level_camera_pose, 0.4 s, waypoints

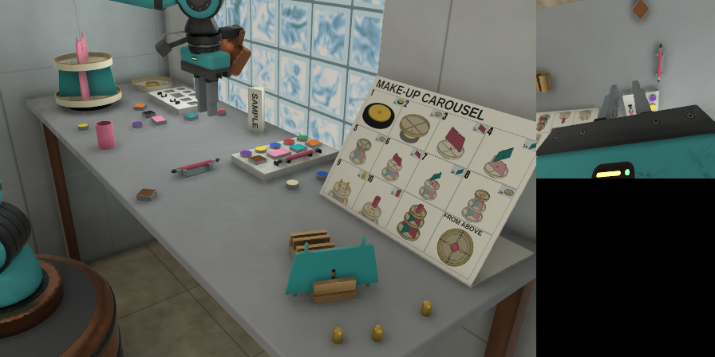R -126 318 1011, 0 100 1, -65 -1 76, 24. Base. Camera 516, 0 43 90, 100 0 0
R468580503500600501435499576024 B500500500

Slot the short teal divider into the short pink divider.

R493585468500600500450500587024
